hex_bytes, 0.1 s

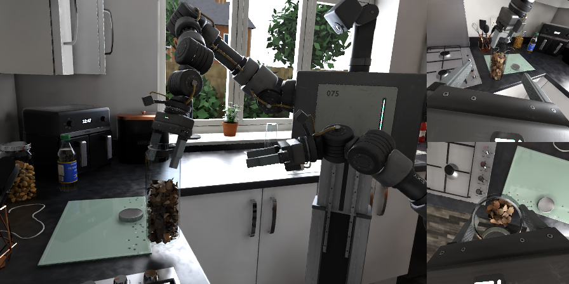R -126 213 781, -25 94 -25, -71 0 71, 90. L 102 194 749, -97 24 10, 12 9 99, 110. Camera 473, 1 20 98, 100 -4 0

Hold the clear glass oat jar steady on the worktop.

7AA7617E28117EC7B644F7338298E881E7C97A0000
